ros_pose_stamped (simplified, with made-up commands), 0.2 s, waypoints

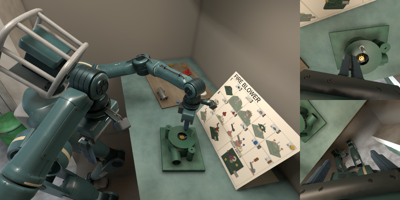R 277 -221 303, -1 0 -100, -35 -94 0, 110. L 555 10 118, -1 -1 -100, -29 -96 1, 7. Base. Camera 416 -517 733, -3 75 -67, 100 5 1
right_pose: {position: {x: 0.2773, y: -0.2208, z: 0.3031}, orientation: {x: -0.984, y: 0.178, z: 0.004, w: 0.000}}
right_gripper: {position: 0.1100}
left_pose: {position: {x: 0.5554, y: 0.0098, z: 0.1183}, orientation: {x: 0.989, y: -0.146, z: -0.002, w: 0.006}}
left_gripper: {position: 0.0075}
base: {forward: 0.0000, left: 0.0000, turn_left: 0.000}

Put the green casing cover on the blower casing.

right_pose: {position: {x: 0.2771, y: -0.2207, z: 0.3032}, orientation: {x: -0.985, y: 0.175, z: 0.004, w: -0.001}}
left_pose: {position: {x: 0.5555, y: 0.0098, z: 0.1133}, orientation: {x: 0.989, y: -0.146, z: 0.000, w: 0.002}}
left_gripper: {position: 0.0000}
base: {forward: -0.0006, left: 0.0000, turn_left: 0.000}
